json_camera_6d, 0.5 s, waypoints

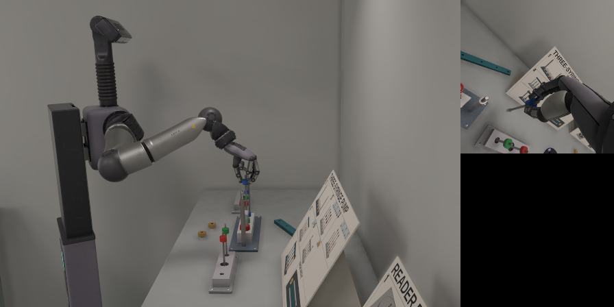R 46 75 1355, 4 98 21, 97 2 -26, 13, tips 13 25 105, 20 50 105, 5 51 106, -8 36 47. Base. Camera 604, -4 -98 -21
{"arm": {"position": [0.046, 0.075, 1.355], "rotation": [0.257, -0.214, 0.942, 0.966, 0.021, -0.259], "gripper": 0.013, "thumb": [0.013, 0.025, 0.105], "index": [0.020, 0.050, 0.105], "middle": [0.005, 0.051, 0.106], "ring": [-0.008, 0.036, 0.047]}, "base": [0.000, 0.000, 0.000]}

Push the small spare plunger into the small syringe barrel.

{"arm": {"position": [0.054, 0.013, 1.553], "rotation": [0.045, -0.214, 0.976, 0.998, -0.033, -0.053], "gripper": 0.000, "thumb": [0.014, 0.036, 0.101], "index": [0.019, 0.045, 0.103], "middle": [0.005, 0.046, 0.103], "ring": [-0.008, 0.036, 0.047]}, "base": [0.000, 0.000, 0.000]}
